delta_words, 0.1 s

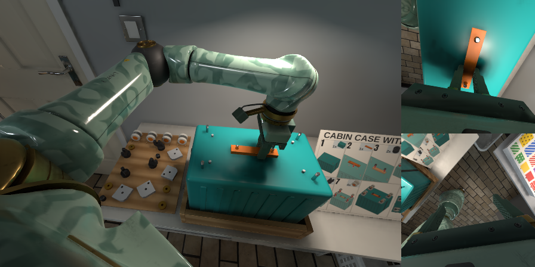R 515 124 -56, 0 100 0, 79 0 -62, 110. L 169 352 285, 0 100 0, 13 0 99, 23. Base. Head 38 45. Camera 625, 0 71 71, 100 0 0

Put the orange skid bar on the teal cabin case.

L up 1 tipaway 0 open 13 B500500500
